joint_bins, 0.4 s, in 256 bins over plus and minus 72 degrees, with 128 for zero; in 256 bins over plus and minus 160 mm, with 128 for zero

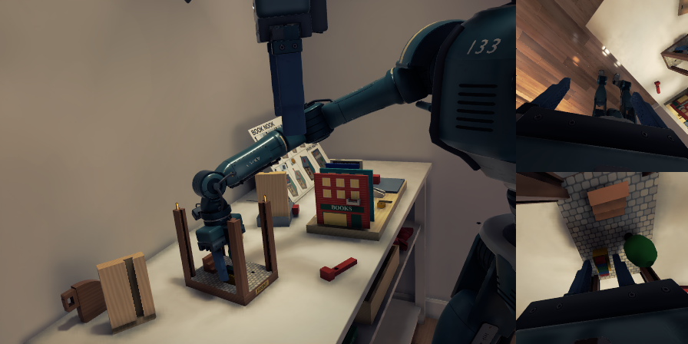R joints 65 32 -83 62 -98 77 66, 533 -229 53, -11 9 -99, -61 -79 0, 39. L joints 138 44 -111 102 -55 98 -126, 403 205 470, 0 0 -100, 0 -100 0, 110. Torso joints 444. Base. Camera 437 653 540, 1 -96 -28, -99 2 -11

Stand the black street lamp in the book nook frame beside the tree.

140 142 132 151 133 144 132 90 128 128 128 128 128 128 128 255 128 128 128 128
